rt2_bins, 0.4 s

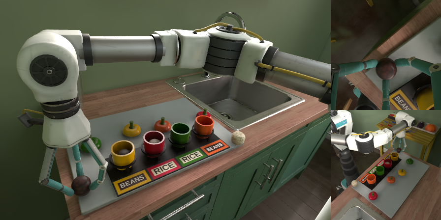R 398 305 41, 0 0 -100, 41 -91 0, 38, tips 0 -25 199, 22 13 199, -22 13 200. Camera 54 297 444, 73 -43 -53, -48 -88 6

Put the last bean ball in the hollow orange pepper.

0 131 106 172 128 128 121 222 128 128 128 128 128 128 128 128 128
